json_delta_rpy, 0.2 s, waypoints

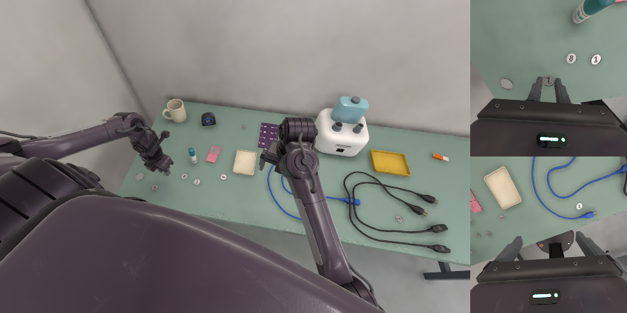R 442 44 235, 0 0 -100, 0 -100 0, 110. L 330 474 72, 1 0 -100, 0 -100 0, 25. Base. Camera 116 36 799, 48 25 -84, 46 -89 0

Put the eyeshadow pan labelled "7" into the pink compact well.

{"right": {"position": {"x": -0.3, "y": -0.1, "z": 0.1}}, "left": {"position": {"x": 14.3, "y": -10.3, "z": 42.4}, "rotation": {"roll": -0.3, "pitch": 0.5, "yaw": -5.3}, "grip": 0.19}, "base": {"forward": 0.0, "left": -0.1, "turn_left": 0.0}}
